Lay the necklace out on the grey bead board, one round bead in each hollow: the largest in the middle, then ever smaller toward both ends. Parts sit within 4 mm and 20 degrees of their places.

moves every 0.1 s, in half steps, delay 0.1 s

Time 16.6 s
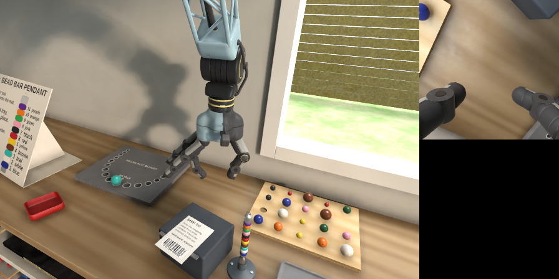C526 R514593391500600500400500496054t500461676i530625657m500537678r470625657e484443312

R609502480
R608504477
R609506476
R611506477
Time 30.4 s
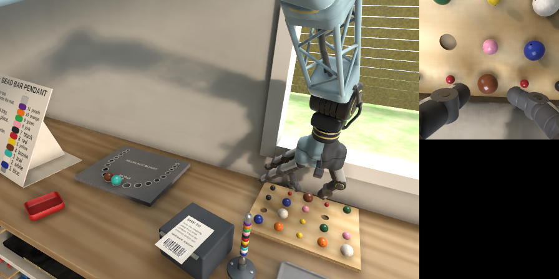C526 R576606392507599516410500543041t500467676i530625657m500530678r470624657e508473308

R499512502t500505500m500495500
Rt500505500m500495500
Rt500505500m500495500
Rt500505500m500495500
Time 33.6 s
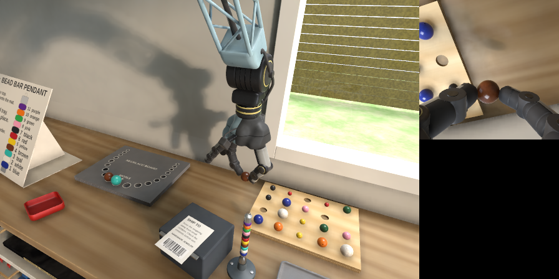C526 R529596396508599508431500572023t500475676i530614666m500521678r470611668e480447319

R390502510496522502500
R391502508495524504500
R393500509497524505500
R389502509497522505500
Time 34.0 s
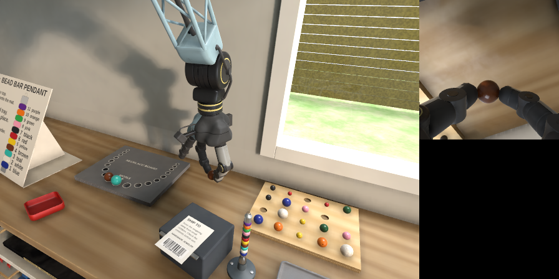C526 R506596398507600505444500583023t500475676i530614666m500521678r470611668e465442326

R389500509497522505500
R391498508497522505500
R391496508497522505500
R391498508498522503500
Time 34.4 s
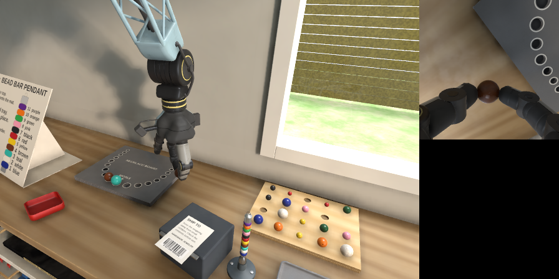C526 R483596400504600502459500591023t500475676i530614666m500521678r470611668e451438330

R391498508498522503500
R396496508497522505500
R401494507497520505500e435492509
R416496507498518503500
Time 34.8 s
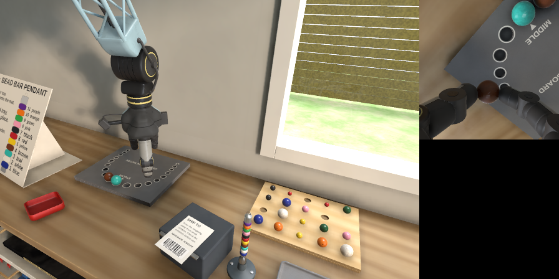C526 R461595402502600501474500597023t500475676i530614666m500521678r470611668e438436332

R431498505498514503500
R453498504501510503500
R471498501501506503500
R484498499
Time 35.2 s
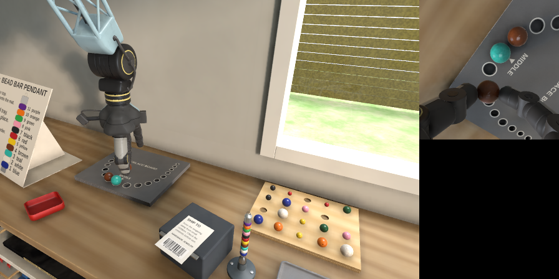C526 R448595403501600500484500599023t500475676i530614666m500521678r470611668e428435333

hold
hold
hold
R500514500
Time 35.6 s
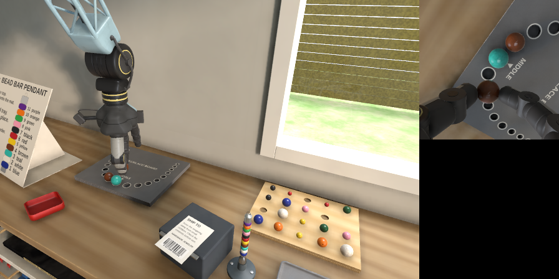C526 R447595403500600500484500599023t500475676i530614666m500521678r470611668e427435333

R502528501
R504540500
R503540502
R502540501
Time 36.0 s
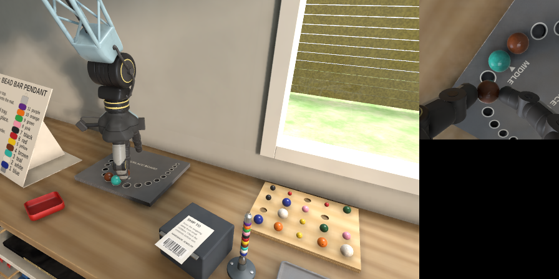C526 R447601403500600500484500599023t500475676i530614666m500521678r470611668e428438336

R500534500
R500526500
R501516498
hold
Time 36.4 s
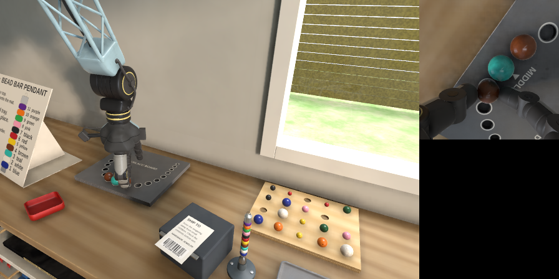C526 R447608403500600500484500599023t500475676i530614666m500521678r470611668e429443339

hold
R500500500
hold
Rt500503499m500497499
Rt500501500m500499500
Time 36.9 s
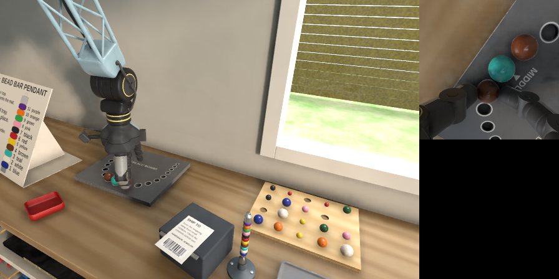C526 R447608403500600500484500599023t500475676i530614666m500521678r470611668e429443340

R500502500t500499500m500501500
hold
Rt500499500m500501500
Rt500499500m500501500
R500498500t500497500m500503500
R500490500t500492500i500503497m500507500r500505497
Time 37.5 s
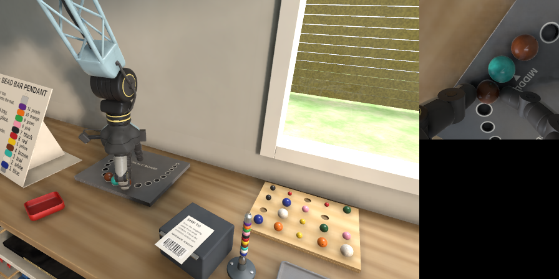C526 R447608403500600500484500599026t500473676i530614666m500522678r470611668e429443340

R503478499t500490500i500507495m500510500r500509493
R507464497t500490500i500508493m500511500r500510492
R515454495t500494500i500507494r500505496
R540454489i500505496r500509492
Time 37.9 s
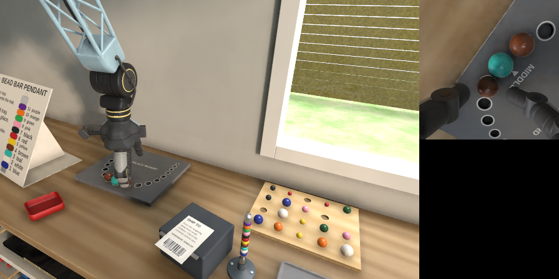C526 R448604403500600500484500599044t500464676i530619661m500532678r470616664e429441338

R569458484500498500500
R592470477500496500500r500505496
R603476474500494500500r500504496
R607484472498494499500r500503497
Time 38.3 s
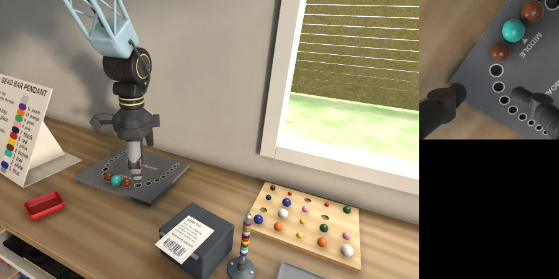C526 R460596400500600501482499598051t500462676i530625657m500536678r470622659e436435332

R607486472500494500500
R608490470500496500500
R609490469500496500500e555502480
R607492468500496500500
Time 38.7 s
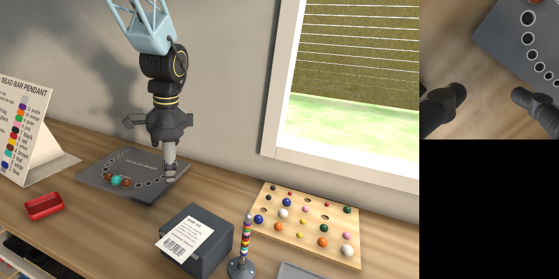C526 R482593394500600500478500598051t500462676i530625657m500536678r470625657e450434327

R605494464500496500500
R607496460
R607498460501498498500
R603500458
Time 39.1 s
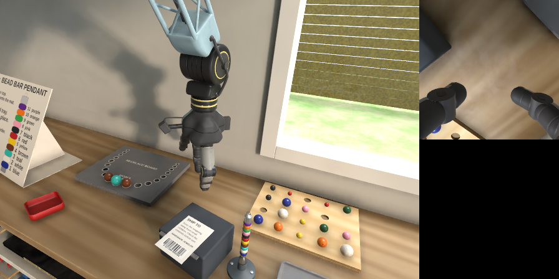C526 R502591387500600500476500597051t500462676i530625657m500536678r470625657e462435322

R602500457
R602502453
R602504453
R600506452
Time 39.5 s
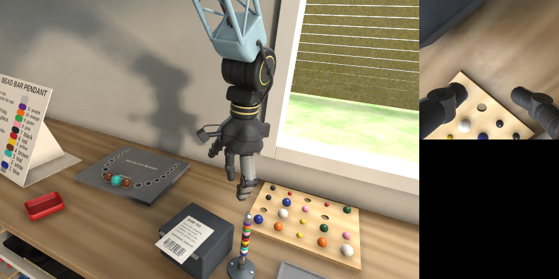C526 R526592377500600500475500597051t500462676i530625657m500536678r470625657e474438316

R600506452
R600508449
R600508449500502500500
R598510448
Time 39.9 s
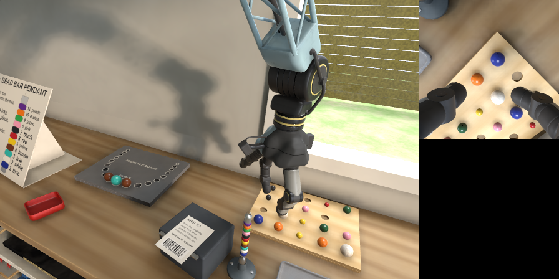C526 R547593367500600500475500597051t500462676i530625657m500536678r470625657e486442309

R598510448501502498500e547530477
R595512449501504498500e544532478
R589510452
R576510457
